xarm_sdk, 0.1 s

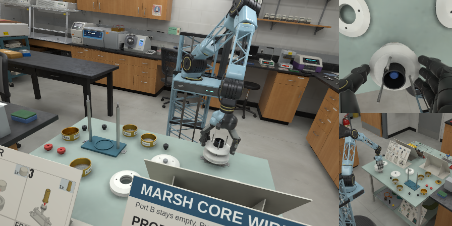R 675 234 99, 0 0 -100, -32 -95 0, 114, tips 0 -71 176, 30 60 178, 0 66 178, -30 60 178. Base. Camera 1526 151 619, -89 -17 -43, -24 96 11
arm.set_servo_cartesian([675.0, 234.5, 99.5, -179.9, -0.1, -18.7])
arm.set_gripper_position(636)
arm.move_thumb(0.0, -71.4, 175.7)
arm.move_index(30.3, 59.7, 178.3)
arm.move_middle(0.0, 65.9, 177.6)
arm.move_ring(-30.3, 60.0, 178.0)
base.move(0.0, 0.0, 0.0)

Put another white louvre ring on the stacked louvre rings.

arm.set_servo_cartesian([675.1, 234.7, 81.3, -179.7, -0.2, -18.6])
arm.set_gripper_position(555)
arm.move_thumb(0.0, -55.0, 176.5)
arm.move_index(30.3, 55.3, 178.5)
arm.move_middle(0.0, 51.0, 177.8)
arm.move_ring(-30.3, 53.9, 178.2)
base.move(-0.1, 0.0, 0.0)
